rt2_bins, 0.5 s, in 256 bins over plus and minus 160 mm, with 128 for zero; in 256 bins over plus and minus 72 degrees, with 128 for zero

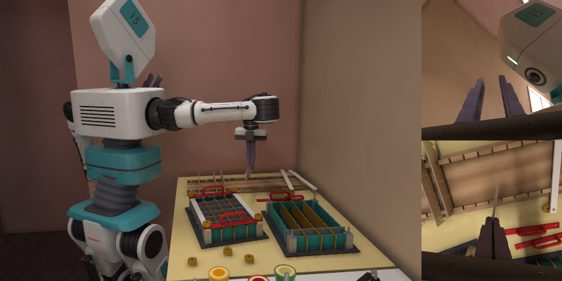R 396 -384 945, 0 0 -100, 21 -98 0, 1. L 233 -26 1329, -14 -65 74, -92 36 14, 30. Base. Camera -838 -883 1347, 85 48 -21, 48 -87 -3

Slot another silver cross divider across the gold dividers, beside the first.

0 70 54 129 127 128 96 254 128 128 128 128 128 128 195 128 128 128
